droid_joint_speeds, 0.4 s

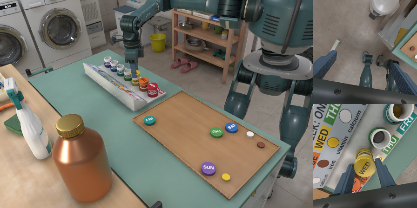R joints 104 103 -107 106 -95 89 -109, 302 -541 71, 0 -1 -100, -93 -38 1, 41. L joints 115 51 -98 101 -72 98 -130, 446 243 234, 0 0 -100, 0 -100 0, 110. Torso joints 332. Base. Camera 1046 -31 596, -69 -38 -62, -45 89 -5

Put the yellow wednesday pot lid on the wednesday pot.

[0.04, 0.00, -0.10, -0.01, -0.03, -0.06, 0.00, 0.64, 0.00, 0.00, 0.00, 0.00, 0.00, 0.00, 0.00, 0.00, 0.000, 0.000, 0.000, 0.000]
